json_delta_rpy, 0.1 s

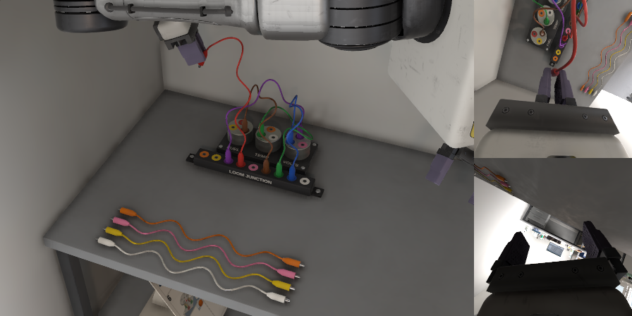R 126 -67 983, -36 61 -71, -31 -79 -52, 94. L 516 319 1104, -16 -34 -93, -91 41 0, 11. Base. Camera -582 568 1827, 71 -22 -66, -29 -96 0

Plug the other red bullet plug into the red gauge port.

{"left": {"position": {"x": 8.7, "y": -16.3, "z": -15.0}, "rotation": {"roll": -0.5, "pitch": -0.2, "yaw": -3.2}, "grip": 0.00}}
